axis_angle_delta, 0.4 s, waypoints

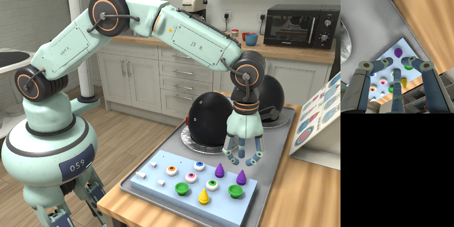R 611 146 116, 3 2 -100, 40 -92 -1, 21, tips 0 -19 146, 16 9 146, -16 9 146. Base. Camera 776 -423 561, -51 72 -47, 83 56 -4

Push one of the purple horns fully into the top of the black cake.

position: 0.5 -0.1 -1.6; rotation: -0.81 0.59 0.00 2.2; gripper: 2.1; thumb: 0.0 0.0 0.0; index: -0.1 0.0 -0.1; middle: 0.0 0.0 0.0
